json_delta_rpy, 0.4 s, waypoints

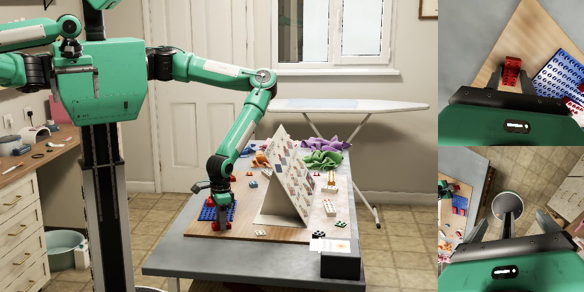R 404 -131 1347, 0 0 -100, 0 -100 0, 110. L 485 299 871, 0 0 -100, -99 15 0, 42. Base. Camera 1979 -308 1604, -89 36 -27, 39 92 -3

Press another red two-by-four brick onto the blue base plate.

{"right": {"position": {"x": -0.1, "y": -0.1, "z": 0.0}, "rotation": {"roll": 0.0, "pitch": -0.1, "yaw": 0.0}}, "left": {"position": {"x": -0.4, "y": -0.2, "z": 0.2}, "rotation": {"roll": 0.4, "pitch": -0.2, "yaw": 0.0}, "grip": 0.19}}
